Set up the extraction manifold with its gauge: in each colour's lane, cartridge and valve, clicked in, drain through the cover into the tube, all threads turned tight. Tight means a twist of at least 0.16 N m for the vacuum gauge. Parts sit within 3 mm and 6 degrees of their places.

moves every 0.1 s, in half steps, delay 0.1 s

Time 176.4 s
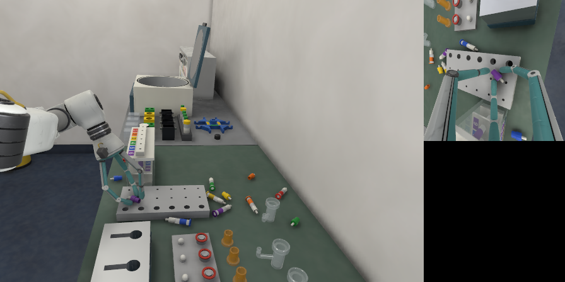C523 R452622419547587487416548524030t500480698i519510699m481510699e421539338

Ri500501500
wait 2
R498482498502500502500
R498468498503500508500
R502464496506500521500
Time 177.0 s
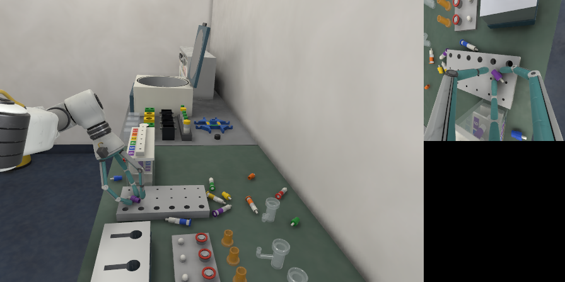C523 R452621419546588487416548524032t500478699i519511699m481511700e421539337

R507470495509500533500
R513478493514502547500
R515480493517502558500
R515482493518502564500
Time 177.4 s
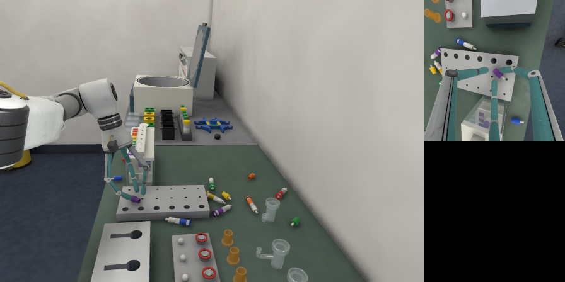C523 R453617418531595491409532526032t500478699i519511699m481511700e424535333

R515482493518502562500
R511486495515500552500
R506488497513500537500
R500492496508500523500
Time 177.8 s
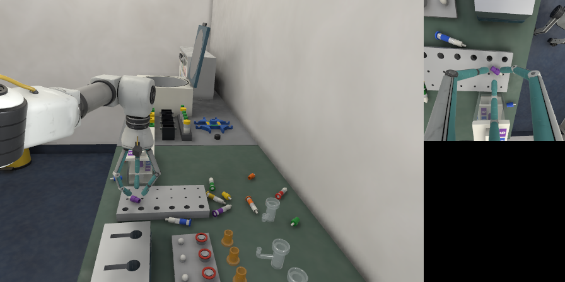C523 R453615418492600502405492529032t500478699i519511699m481511700e427533330

hold
hold
hold
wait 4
R498504498500510500500
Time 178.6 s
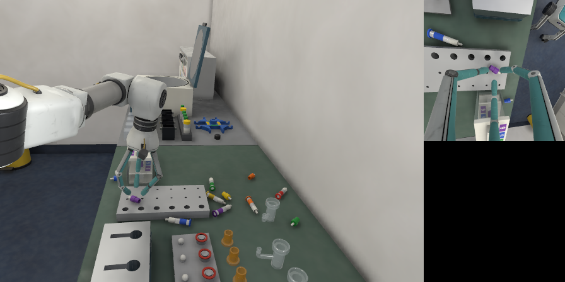C523 R453615418485599505405484529032t500478699i519511699m481511700e427532330

R496514498500518500500
R496524498500522500500
R496528498500520500500
R496530498
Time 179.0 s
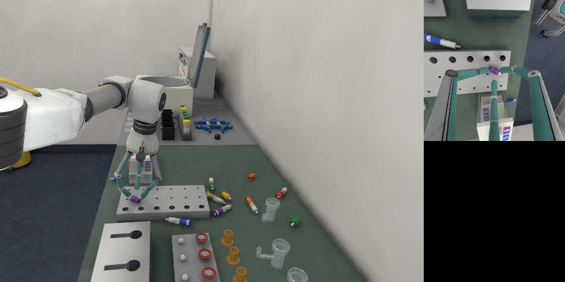C523 R453617418485599506408484536032t500478699i519511699m481511700e427533329

R496528498
R496516498
hold
hold
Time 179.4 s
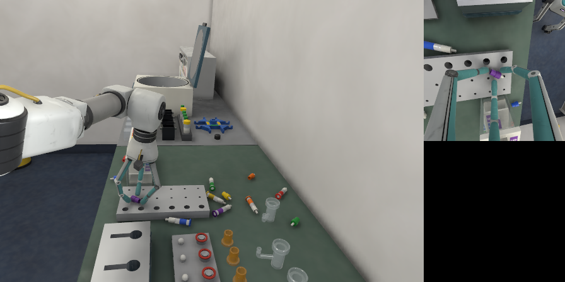C523 R453622418485599506410484541032t500478699i519511699m481511700e426535330

Rt500502500i498499500m503498499
R498498498t500507500i493496500m508496499
Rt500511500i490494500m511494500
Rt500503500i499499500m501500500
Rt500502499i495497498m505497498
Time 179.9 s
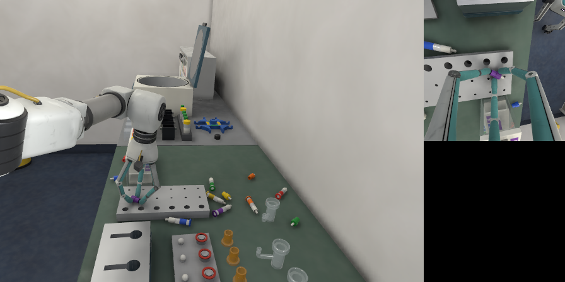C523 R453623418485599506410484541018t500485699i514508700m487507699e426536330

Rt500507496i488493494m512493494
Rt500513495i482490492m518490492
R496496498t500511496m517491493
hold
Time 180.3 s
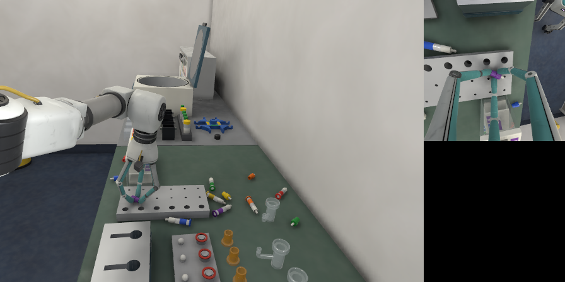C523 R453623418485599506410484541015t500486698i513507698m488506698e426536330

hold
R496476498
R496454498
R496420500502500496500e513468491
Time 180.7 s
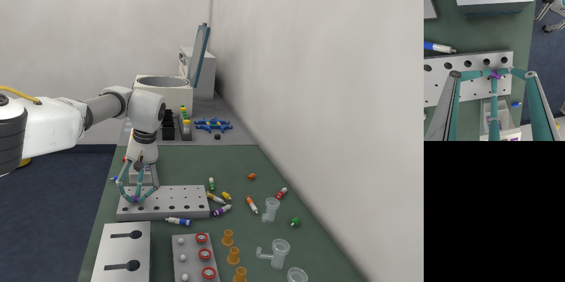C523 R453623418485599506410484541014t500487698i512507698m488506698e426535330

R496400502503498494500
R491386509508492481500
R484386521513484467500
R477402534517474447500
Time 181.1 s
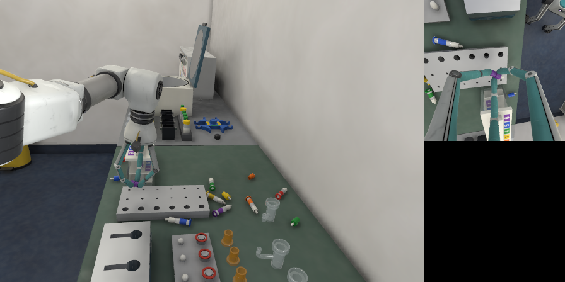C523 R453607419489599508409487539014t500487698i512506698m488506698e429529326

R472424544520468432500
R467448555520462417500
R462464561516460409500
R462472565511460403500
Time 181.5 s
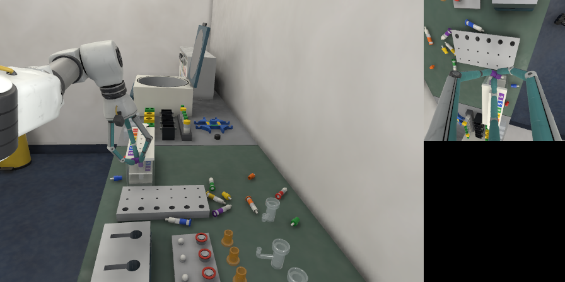C523 R452593427524595520405519523014t500487698i512506698m488506698e431527321

R462476567505464398500i483493494m517492494
R464478569501470396500e461550571
R468482565497476397500e452552582
R472484560494482407500e451544580
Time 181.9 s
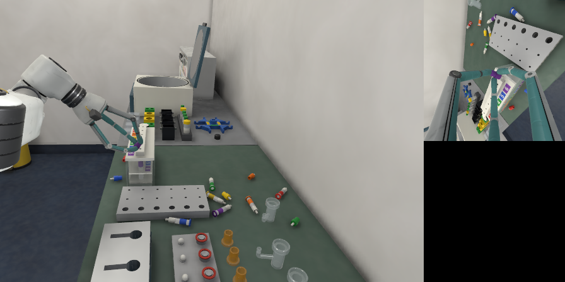C523 R449587440567566533428570505014t500487697i512507698m488506698e427534328

R477488550491488419500
R484500539494494437500
R487518527494498455500
R493532513496500474500m518493493
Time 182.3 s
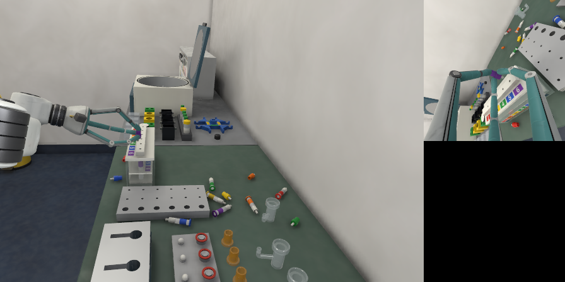C523 R446583449588528538471596497014t500487697i512507698m488506698e418541341

R495538506
R498528500501498494500
hold
hold
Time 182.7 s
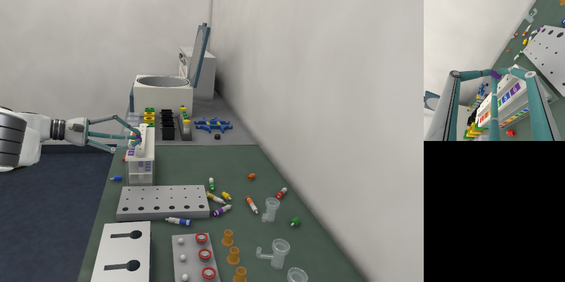C523 R446589452591518538482598495014t500488697i512507698m489507698e414546345

hold
hold
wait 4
R500498500497502508500
R502500502495502514500t500508497i482493493m518492492
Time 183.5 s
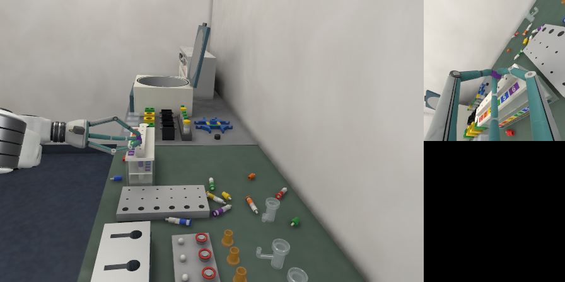C523 R446589452591518538483598496014t500488697i512507698m489507698e414546345

R502498502
hold
hold
R498496500
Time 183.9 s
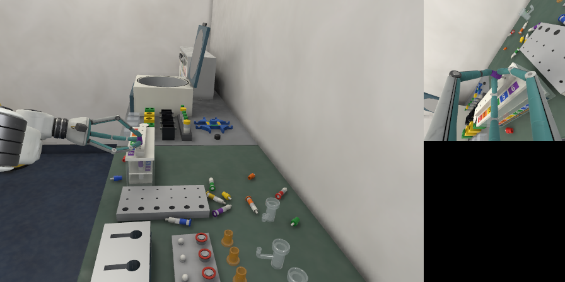C523 R446590452590524537477597493014t500488697i512507698m489507698e414545345

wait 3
R498498498
R498504498
R498508498
R498512498
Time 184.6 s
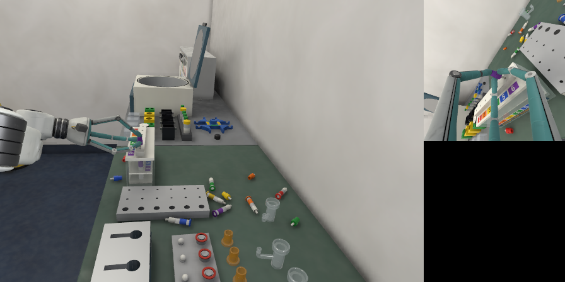C523 R447591452590524537477597493014t500488697i512507698m489507698e414545345

R496510500
R496512498
R496508498
R498504498
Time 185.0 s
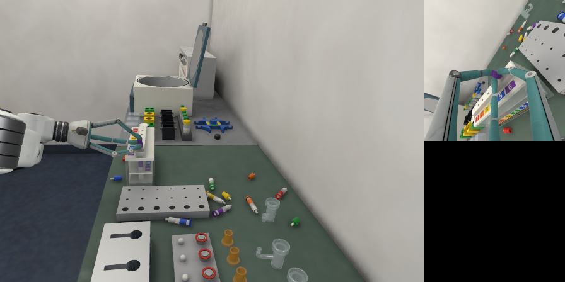C523 R446593452590524537477597493014t500488697i513507698m489507698e413546346

hold
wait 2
Rt500507498i481494493
hold
hold
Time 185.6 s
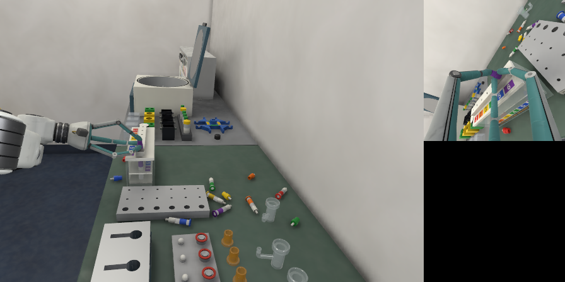C523 R447594452590524537477597493014t500488697i513507698m489507698e413547346

Rt500504499i489496496m510496496
Rt500501500i499500500m501500500
Rt500499500i501500500m499500500
Rt500499500i501501500m499501500
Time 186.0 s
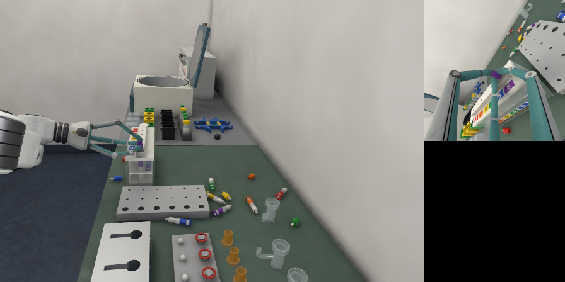C523 R447594452590524537477597493016t500487698i513507699m488507698e413547346

Rt500498500i501501500m499501500
Rt500497500i502501500m498501500
Ri502501500
Rt500498500i502501500m497501500
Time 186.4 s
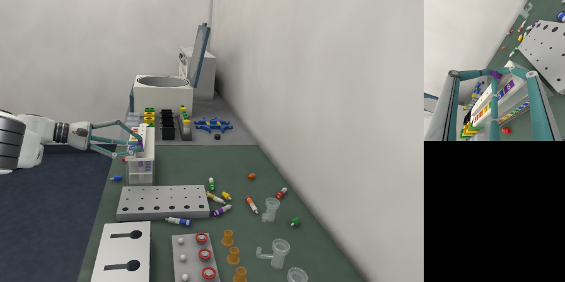C523 R447594452590524537477597493020t500484698i515508699m486508699e413547346

Rt500497501i502502500m497502500
Rt500496501
R490496495t500497501
R473494489500500502500t500498501i501500501m499501501
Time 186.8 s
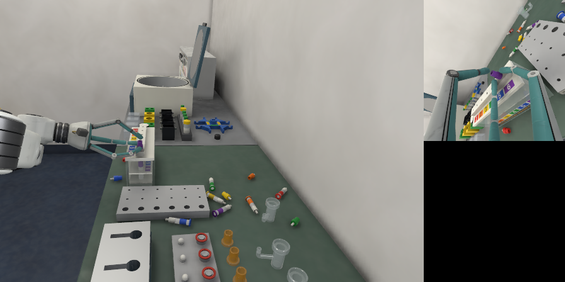C523 R447594452590524537477597493028t500480699i518511699m482510699e413547346

R453492486498500504500
R433492488495500510500i501500500
R422496493493500515500
R416502498490500523500e488496519
